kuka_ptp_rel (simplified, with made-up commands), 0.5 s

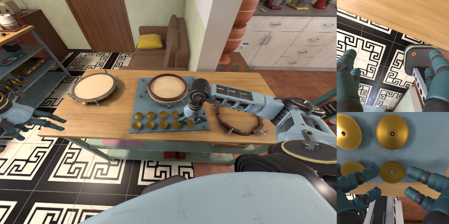R joints 45 61 -58 126 -112 94 -17, 374 -221 40, 0 0 -100, -25 -97 0, 37, tips 19 -27 112, 19 26 112, -19 26 112, -19 -26 112. L joints 111 73 -111 99 -84 89 -65, 461 387 153, 0 0 -100, 0 -100 0, 112, tips 19 66 131, 19 -66 131, -19 -66 131, -19 66 131. Torso joints 679. Base. Head -18 54. Camera 122 -21 549, 55 -18 -82, -30 -95 0

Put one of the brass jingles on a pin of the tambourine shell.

R: PTP_REL {A1 -1.76, A2 -0.35, A3 -1.47, A4 -1.28, A5 -2.51, A6 -2.32, A7 -0.56}
R: GRIP(38.6)
